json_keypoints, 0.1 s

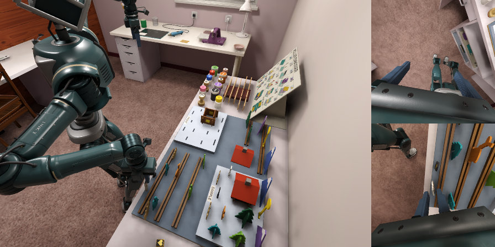R 152 -476 956, 0 0 -100, 91 -42 0, 19. L 338 244 1201, 0 0 -100, 0 -100 0, 110. Base. Camera 161 -849 1601, 29 64 -71, 91 -40 0
{"right": {"points": [152.1, -476.3, 1076.1, 134.5, -468.0, 956.0, 170.2, -484.8, 956.1]}, "left": {"points": [338.1, 243.7, 1320.8, 338.2, 178.7, 1200.8, 338.1, 308.7, 1200.8]}, "base": [0.0, 0.0, 0.000]}

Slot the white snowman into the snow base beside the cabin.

{"right": {"points": [151.9, -476.0, 1059.7, 134.4, -467.9, 939.6, 170.1, -484.6, 939.7]}, "left": {"points": [338.1, 243.6, 1320.9, 338.2, 178.6, 1200.8, 338.1, 308.6, 1200.9]}, "base": [-0.1, -0.1, 0.000]}
